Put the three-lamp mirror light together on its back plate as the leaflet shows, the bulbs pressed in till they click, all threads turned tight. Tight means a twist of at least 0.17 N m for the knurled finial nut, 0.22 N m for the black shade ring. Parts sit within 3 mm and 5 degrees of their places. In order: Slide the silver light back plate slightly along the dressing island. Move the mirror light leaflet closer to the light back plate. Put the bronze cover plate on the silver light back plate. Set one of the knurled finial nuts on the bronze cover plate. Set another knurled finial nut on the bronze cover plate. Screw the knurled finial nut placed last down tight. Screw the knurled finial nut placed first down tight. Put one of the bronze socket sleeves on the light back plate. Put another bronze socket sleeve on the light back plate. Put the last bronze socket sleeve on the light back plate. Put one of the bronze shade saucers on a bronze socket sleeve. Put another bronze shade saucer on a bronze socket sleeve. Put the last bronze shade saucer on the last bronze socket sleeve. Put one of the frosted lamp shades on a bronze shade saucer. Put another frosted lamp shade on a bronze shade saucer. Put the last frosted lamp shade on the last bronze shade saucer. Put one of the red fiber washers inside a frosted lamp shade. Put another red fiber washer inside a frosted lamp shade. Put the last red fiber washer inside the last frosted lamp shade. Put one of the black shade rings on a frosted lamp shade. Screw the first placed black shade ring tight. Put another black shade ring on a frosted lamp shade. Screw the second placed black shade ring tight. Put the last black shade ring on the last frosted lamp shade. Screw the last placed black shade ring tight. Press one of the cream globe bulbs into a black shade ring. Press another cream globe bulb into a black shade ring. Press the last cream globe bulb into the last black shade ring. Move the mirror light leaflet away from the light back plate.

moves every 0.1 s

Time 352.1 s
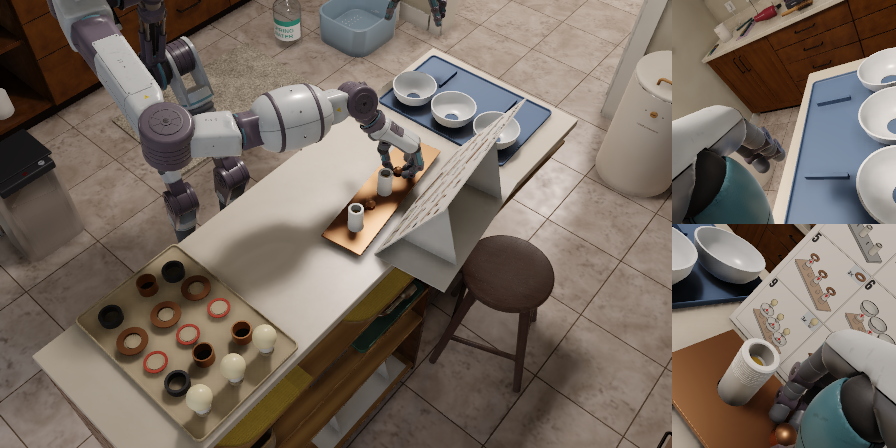C551 R540804543499600498599501486021t521538653i534578654m509579654e408739504 L555767657500600500401500514119t522514652i534370653m509370655e483716768

R500499498502464499500m500502501
R500499498502469499500t501506499i500498500m500499499
R500500499502491499500t501515496i499492498m500495497e495515502
R501500500501517500500t502518495i499491497m500492497e495534508
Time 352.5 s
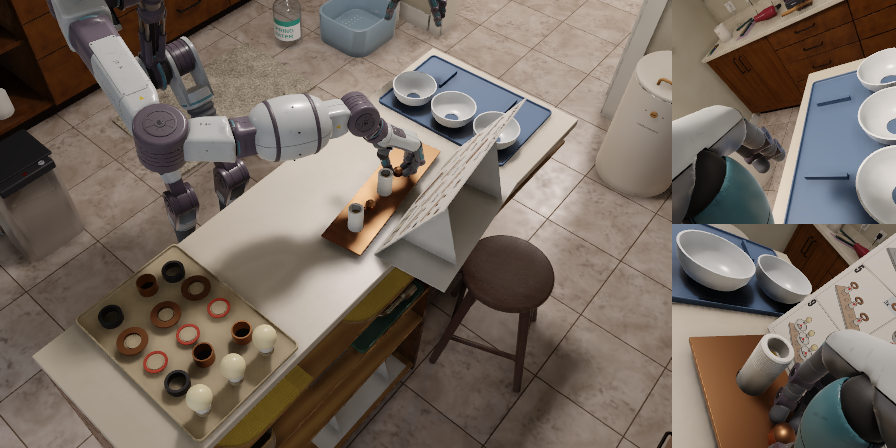C551 R539804542500600500599500512016t522540653i533576654m509577653e406738502 L554767657500600500401500514119t522514652i534370653m509370655e483716768

R501500502501534500500i499493498e498547515
R501500501500542500500
R502500501499546500500
R502500501498550500500
